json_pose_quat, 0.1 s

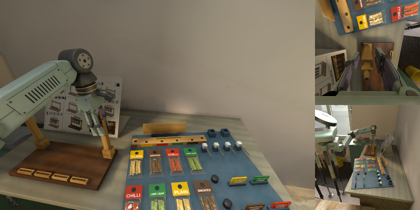R 686 114 178, -3 -11 -99, -94 34 -1, 42. Base. Head -11 29. Camera 245 -17 504, 85 -17 -49, -19 -98 0
{"arm": {"position": [0.686, 0.114, 0.178], "rotation": [0.043, 0.573, -0.817, 0.035], "gripper": 0.042}, "base": [0.000, 0.000, 0.000], "head": [-0.192, 0.514]}

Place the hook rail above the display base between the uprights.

{"arm": {"position": [0.686, 0.113, 0.199], "rotation": [0.042, 0.574, -0.817, 0.034]}}
